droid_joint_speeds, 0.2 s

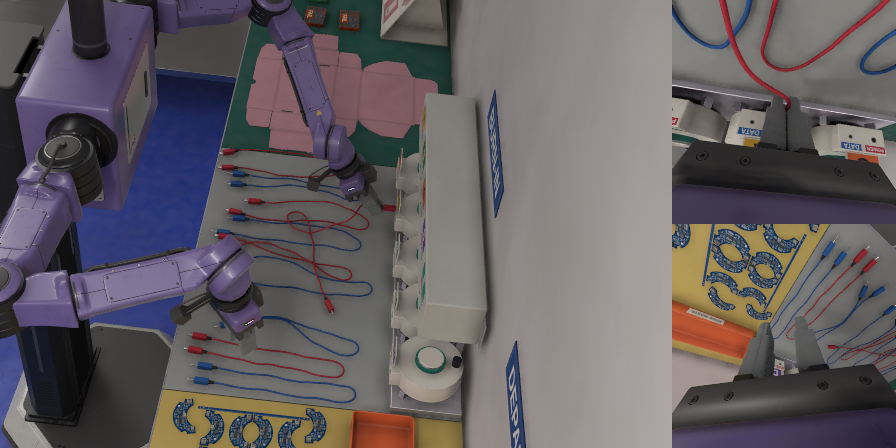R joints 97 101 88 123 -53 -103 14, 384 -416 1036, 14 11 -98, -64 76 0, 27. L joints 91 31 55 91 -118 -53 101, 610 151 848, 57 0 -83, 0 100 0, 6. Torso joints 801. Base. Camera 500 -1442 2329, 1 72 -70, 99 7 9

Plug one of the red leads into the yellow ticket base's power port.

[0.00, 0.00, 0.00, 0.01, 0.00, 0.00, 0.01, 0.72, 0.00, 0.01, 0.00, 0.01, 0.00, 0.00, 0.00, 1.00, 0.000, 0.002, 0.000, 0.00]
